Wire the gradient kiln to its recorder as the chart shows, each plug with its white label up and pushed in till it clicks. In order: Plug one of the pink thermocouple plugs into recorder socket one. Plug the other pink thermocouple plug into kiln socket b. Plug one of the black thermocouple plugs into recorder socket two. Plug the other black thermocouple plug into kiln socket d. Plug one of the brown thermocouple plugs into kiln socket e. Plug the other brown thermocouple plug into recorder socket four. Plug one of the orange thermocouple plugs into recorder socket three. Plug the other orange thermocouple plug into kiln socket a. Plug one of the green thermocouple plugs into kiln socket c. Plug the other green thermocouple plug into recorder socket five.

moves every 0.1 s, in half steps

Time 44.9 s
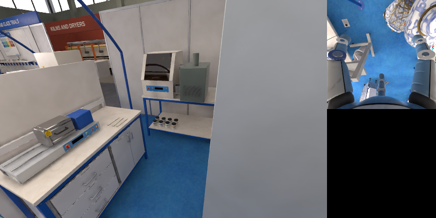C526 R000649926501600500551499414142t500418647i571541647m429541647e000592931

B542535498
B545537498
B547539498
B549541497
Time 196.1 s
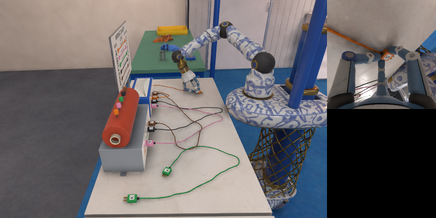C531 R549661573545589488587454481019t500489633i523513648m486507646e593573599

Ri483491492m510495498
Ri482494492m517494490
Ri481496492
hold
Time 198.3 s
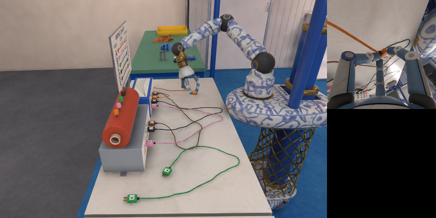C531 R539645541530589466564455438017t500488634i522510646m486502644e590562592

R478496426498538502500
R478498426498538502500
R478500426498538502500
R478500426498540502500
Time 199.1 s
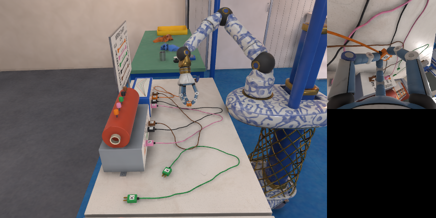C531 R529645508505589455518455413017t500488634i522510646m486502644e583551579

R478500426500538502500
R480498424500538502500
R480498424500538502500
R478498424500538502500
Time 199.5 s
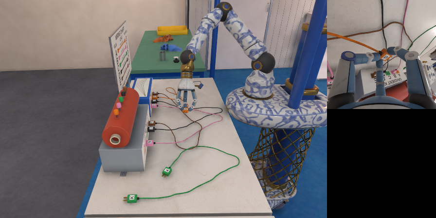C531 R525645492492590456494456411017t500488634i522510646m486502644e579543565

R480500424500538502500
R480500424500538502500
R480498424500538502500
R480498422500538502500
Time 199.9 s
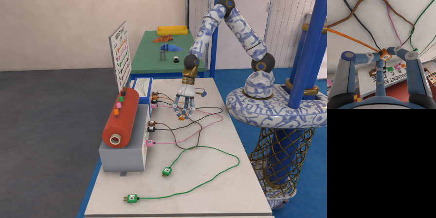C531 R520645477480590461469456416017t500488634i522510646m486502644e576535544

R480498422500538502500
R480498424500538502500
R480498424500538502500
R478498424502538502500
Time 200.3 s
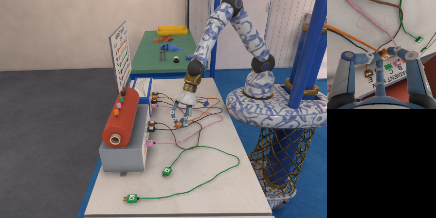C531 R515645461469590468447456427017t500488634i522510646m486502644e577532520

R478498422502538502500
R476498425502538502500
R476500427502538502500
R472504427502540502500
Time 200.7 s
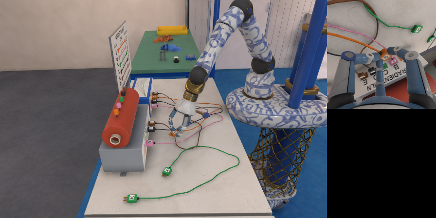C531 R510645445462590478430456444017t500488634i522510646m486502644e581535498

R468506429502540502500
R460510433502538502500
R455514441502536502500e484558432
R449520457500528502500e473560451
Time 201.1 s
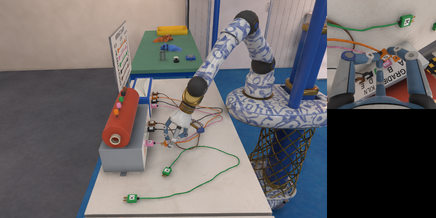C531 R502647431457590491417457465017t500488634i522510646m486502644e580545481

R445524475500522502500
R454522491
R468516499500504502500
R484508502
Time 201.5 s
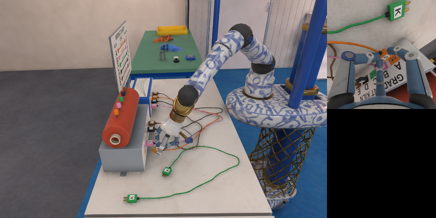C531 R493652428456590496414457474017t500488634i522510646m486502644e575555476

hold
hold
R500500502
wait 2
R498500500
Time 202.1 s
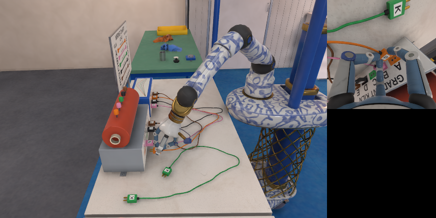C531 R492652428456590495414456474017t500488634i522510646m486502644e574556476

R494500500500500498500
R490500500
R488498500502502498500
R490498498
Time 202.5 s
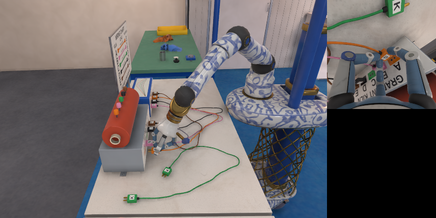C531 R490652428457590496413457474017t500488634i522510646m486502644e573557476

R490500498
R490500500500500498500
R488498500
R488498500
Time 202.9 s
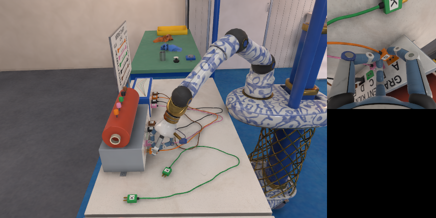C531 R488652428458591497413459474017t500488634i522510646m486502644e571559476

R490498500
R494500500
R492500500500502500500
R490500500500504500500
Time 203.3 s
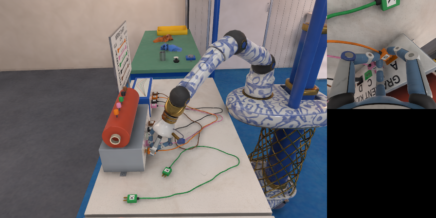C531 R486652428458591497413458474017t500488634i522510646m486502644e570561476

R488500500500506500500
R488500500500506500500
R486500500500506500500
R486500502500506500500
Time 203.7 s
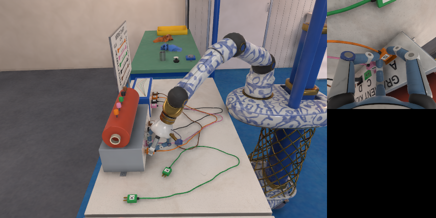C531 R485652428458591499411459478018t500487634i522509645m487501643e569563475

R484498502500504498500t500503499i482497493
R482500502500504498500
R480500502500504500500
R478500502
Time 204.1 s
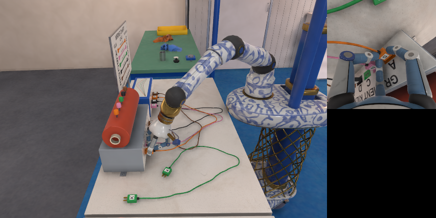C531 R484652428460592500410460480018t500486635i522507645m487500643e567566475

R488500502
R496500502498498502500
R500500502498496504500
R504500504500496504500
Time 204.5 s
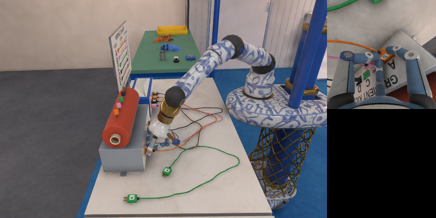C531 R483652428459591499411460480018t500486635i522508645m487500643e568564476

R506500504
R504500502500498500500
Rt500501500i481495493
Ri482494492m517496490
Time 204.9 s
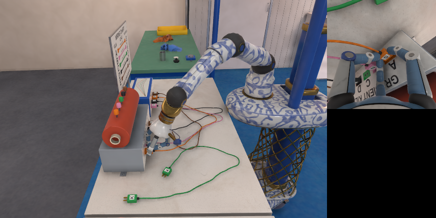C531 R484652428458591498412459478017t500488634i522510646m487502643e568563476

hold
Ri507504500m495503499
Ri510506500m492505499
Ri509506499
Rt500499500i507504500m492505498
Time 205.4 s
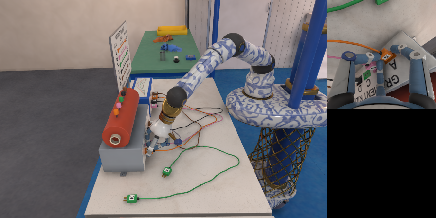C531 R484652428458591498412459478028t500488634i531515645m480506642e569563476

Ri501500500m494504500
Ri498498501m493504501
Ri497498500m491506503
Ri497499500m490507504
